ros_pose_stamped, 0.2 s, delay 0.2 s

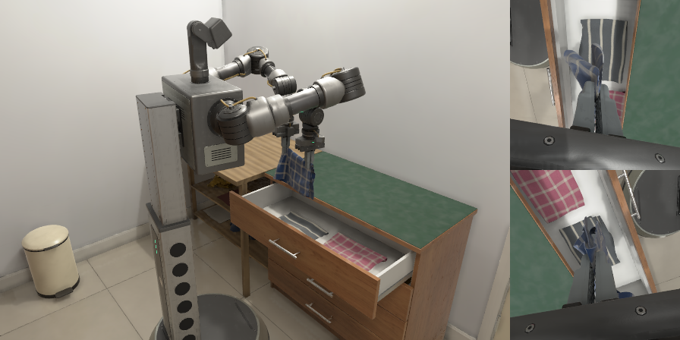R 454 -94 1014, -1 0 -100, -100 0 1, 4. L 455 96 1015, 0 0 -100, 100 0 0, 4. Base. Camera -396 -1331 1670, 40 82 -41, 89 -45 -2
right_pose: {position: {x: 0.4537, y: -0.0938, z: 1.0144}, orientation: {x: 0.707, y: -0.708, z: -0.003, w: 0.002}}
right_gripper: {position: 0.0041}
left_pose: {position: {x: 0.4552, y: 0.0957, z: 1.0147}, orientation: {x: -0.708, y: -0.706, z: 0.000, w: 0.001}}
left_gripper: {position: 0.0040}
base: {forward: 0.0000, left: 0.0000, turn_left: 0.000}

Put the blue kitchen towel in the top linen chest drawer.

right_pose: {position: {x: 0.4540, y: -0.0947, z: 1.0142}, orientation: {x: 0.707, y: -0.707, z: -0.003, w: 0.002}}
right_gripper: {position: 0.0000}
left_pose: {position: {x: 0.4556, y: 0.0949, z: 1.0153}, orientation: {x: -0.711, y: -0.703, z: 0.000, w: 0.002}}
left_gripper: {position: 0.0060}
base: {forward: 0.0074, left: 0.0003, turn_left: 0.091}
